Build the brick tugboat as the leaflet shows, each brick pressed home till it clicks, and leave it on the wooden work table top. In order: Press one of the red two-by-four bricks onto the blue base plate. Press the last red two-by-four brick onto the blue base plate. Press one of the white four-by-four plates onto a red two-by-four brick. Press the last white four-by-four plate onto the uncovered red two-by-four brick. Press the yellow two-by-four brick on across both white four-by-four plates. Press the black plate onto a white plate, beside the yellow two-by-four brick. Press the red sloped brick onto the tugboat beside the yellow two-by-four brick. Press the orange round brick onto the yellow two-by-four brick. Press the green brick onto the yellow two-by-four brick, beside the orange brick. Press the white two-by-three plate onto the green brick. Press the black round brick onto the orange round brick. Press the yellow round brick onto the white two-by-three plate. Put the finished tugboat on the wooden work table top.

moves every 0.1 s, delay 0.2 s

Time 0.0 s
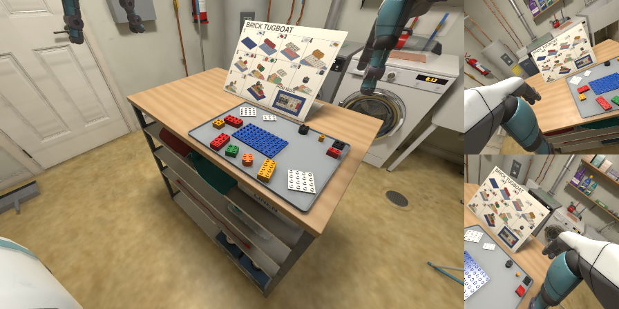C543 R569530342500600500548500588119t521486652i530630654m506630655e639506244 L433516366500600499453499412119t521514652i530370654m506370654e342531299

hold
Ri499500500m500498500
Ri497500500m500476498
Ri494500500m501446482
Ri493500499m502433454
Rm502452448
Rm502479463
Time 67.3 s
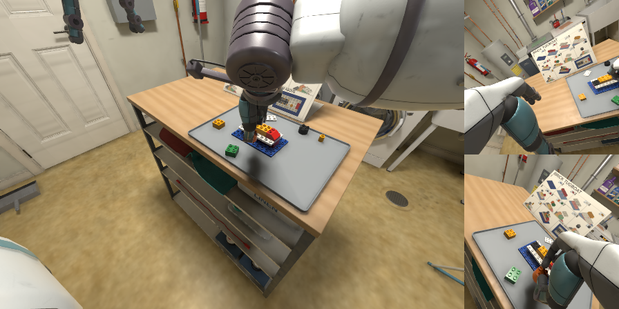C543 R514567345500600500535500594005t524540633i526577635m509554580e612502274 L433516366500600499453499412119t521514652i530370654m506370654e342531299

R509501532500518500500
R509502532501517500500e480500514
R508503527501514499500
R505505519501510499500
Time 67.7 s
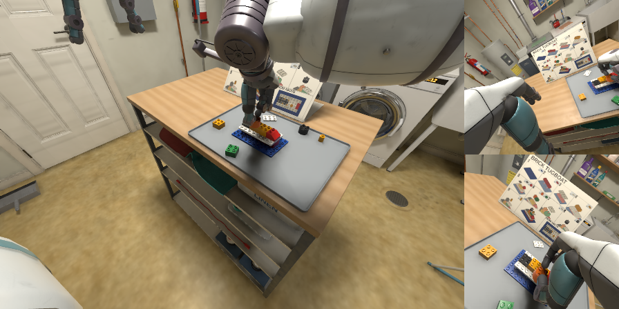C543 R518566360499600499562501579006t524540633i526577635m509556578e601501282 L433516366500600499453499412119t521514652i530370654m506370654e342531299

R502506511501506499500
hold
R501500501
hold
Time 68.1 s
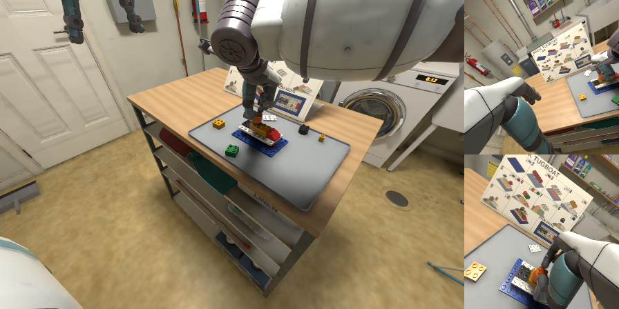C543 R519568366500600500570500572006t524540633i526577635m509556578e597502285 L433516366500600499453499412119t521514652i530370654m506370654e342531298

hold
R499501500501500500500
R499503500502500501500
R500504500
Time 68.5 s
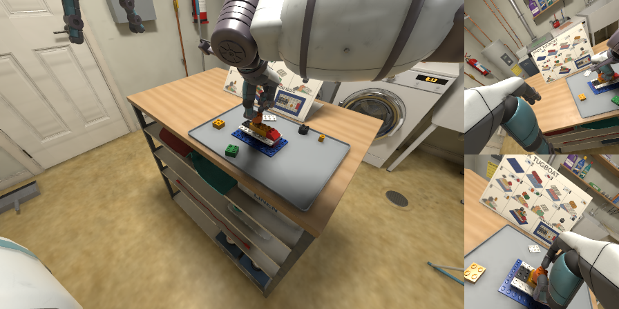C543 R519568366500600500569500572006t524540633i526577635m509556578e597502285 L433516366500600499453500412119t521514652i530370654m506370654e342531299

R501503500
R501502501
R501502501
R501503501
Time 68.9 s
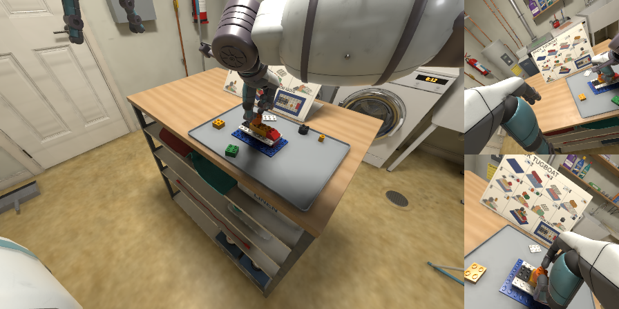C543 R519570366499600502569499572006t524540633i526577635m509556578e598503285 L433516366500600499453500412119t521514652i530370654m506370654e342531299

R501503500
R501502500
R501503500
R501506500
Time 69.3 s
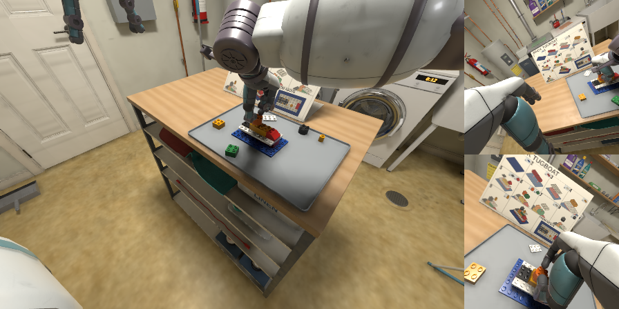C543 R520570366499600502569499572006t525539633i526577635m509556578e599504285 L433516366500600499453500412119t521514652i530370654m506370654e342531299

R500509500
R500511500
R500512500
R500512500
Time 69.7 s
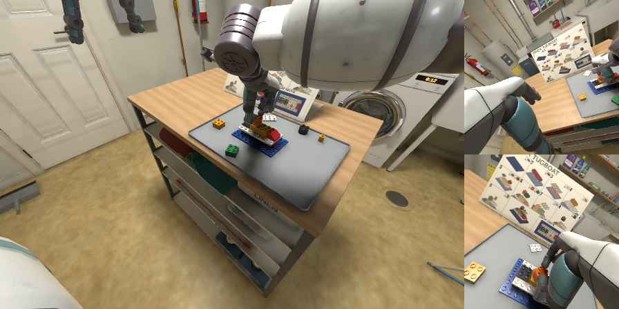C543 R520571367499600502570499572007t525539632i526577635m509556578e599505285 L433516366500600499453500412119t521514652i530370654m506370654e342531299

hold
hold
R500505500t500505499i501496499e499498500
R500500500t500500501i500499500e499495499
R500499500t500499500i500501500
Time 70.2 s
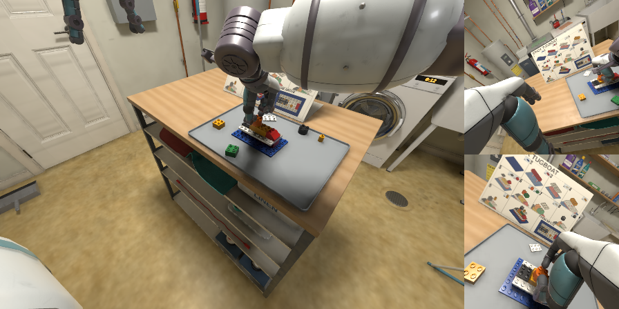C543 R520572367499600503570498572007t525539632i527577634m509556578e599505285 L433516366500600499453500412119t521514652i530370654m506370654e342531299

R500498500
R498492499t500498500i500502500
R495486496500498500500t500498500i500503500m500499506
R487488486500494500500t499498501i499503501m500497509
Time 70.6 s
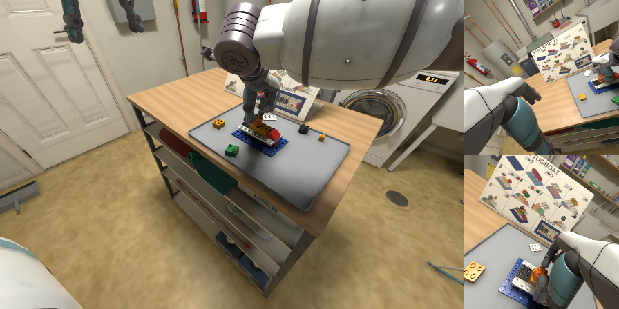C543 R520571366499600502570499572008t525538632i527577634m509556578e599504284 L433516366500600499453499412119t521514652i530370654m506370654e342531298

R478494476499491500500t500500501i500500501m500499510e498491498
R470498469499488499500i500499501m500500507
R466501466499486499500t500501500i500499500m500501505
R469509468499486500500m500500504
